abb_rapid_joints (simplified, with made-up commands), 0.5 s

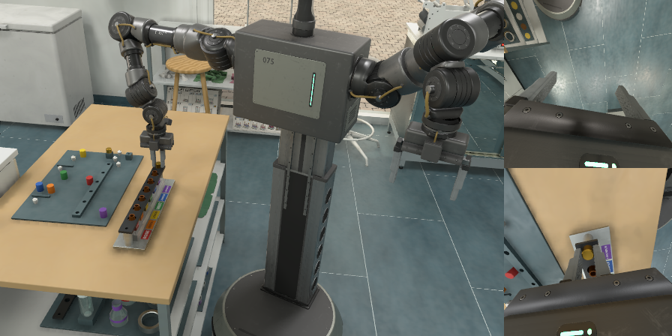R joints 55 96 -115 135 -37 -35 89, 142 -473 91, 0 -1 -100, -37 93 -1, 21. L joints -21 137 25 110 -69 39 137, 435 438 480, 0 0 -100, 0 100 0, 110. Torso joints 852. Base. Camera 1307 474 990, -77 -37 -52, -46 89 4
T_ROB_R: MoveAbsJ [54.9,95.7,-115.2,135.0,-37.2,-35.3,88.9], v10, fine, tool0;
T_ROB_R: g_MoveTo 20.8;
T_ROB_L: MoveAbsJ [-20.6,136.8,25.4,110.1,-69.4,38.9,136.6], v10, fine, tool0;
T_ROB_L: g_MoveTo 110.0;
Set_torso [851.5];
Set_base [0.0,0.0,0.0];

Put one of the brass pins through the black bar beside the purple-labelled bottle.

T_ROB_R: MoveAbsJ [54.0,94.5,-116.3,133.2,-34.5,-35.0,87.4], v20, fine, tool0;
T_ROB_R: g_MoveTo 12.5;
T_ROB_L: MoveAbsJ [-20.6,137.2,25.7,110.0,-69.3,39.1,136.9], v10, fine, tool0;
